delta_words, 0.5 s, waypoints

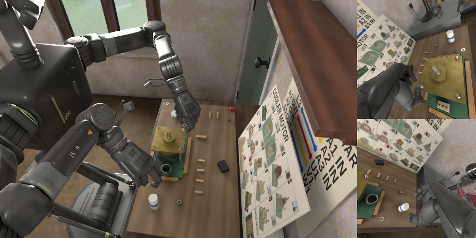R -114 580 353, 0 100 0, 88 0 -48, 47, tips 15 16 124, 23 78 125, 6 78 125, -10 40 66, -21 39 60. L 3 624 590, 0 100 0, -53 0 85, 9, tips 18 -30 106, 18 -64 108, 6 -43 74, -10 -42 64, -22 -39 59. Base. Camera 744, -2 70 71, 100 3 0

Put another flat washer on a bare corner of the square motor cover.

R up 1 open 1t500500500i501501500m500499499r500500500l500500500 L left 4 up 14 away 10 ccw 1 open 1t500501501i500500500m500500500r500501501l501499501 B500500500
